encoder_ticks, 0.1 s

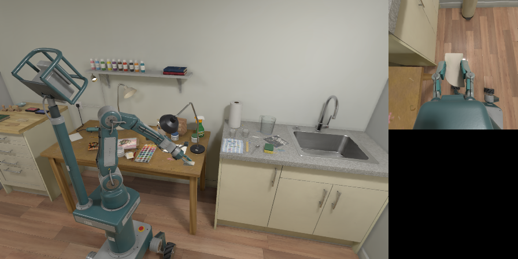R joints 44 3 133 93 -28 113, 282 -382 1013, 10 -76 -64, -99 -14 1, 29. Base. Camera -738 -696 1806, 85 24 -47, 27 -96 1
2548,2079,3556,3112,1725,3328,29,0,0,2048

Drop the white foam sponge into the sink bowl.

2547,2079,3556,3112,1725,3329,29,-1,-62,2068
